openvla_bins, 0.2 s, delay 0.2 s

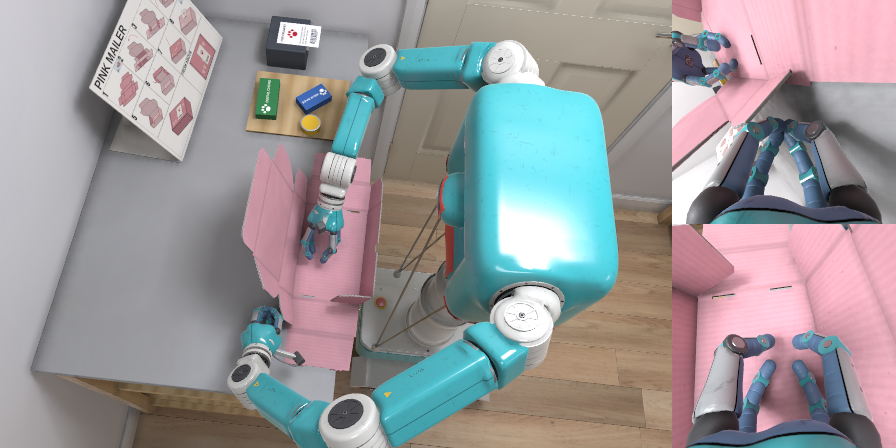R -42 71 1331, -22 89 39, -56 -45 70, 32, tips 0 -22 123, 22 0 123, 0 23 123, -22 0 123. L -154 201 1260, 5 -51 86, 40 80 45, 0, tips 0 7 123, 7 0 124, 0 -7 124, -7 0 124. Base. Camera 2115, 5 -41 -91

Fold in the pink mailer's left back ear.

128 128 128 128 128 128 82 128 128 128 128 128 128 128 127 128 128 128 128 155 122 130 122 117 127 0 128 129 128 129 128 128 128 128 128 128 128 128 128 128 128
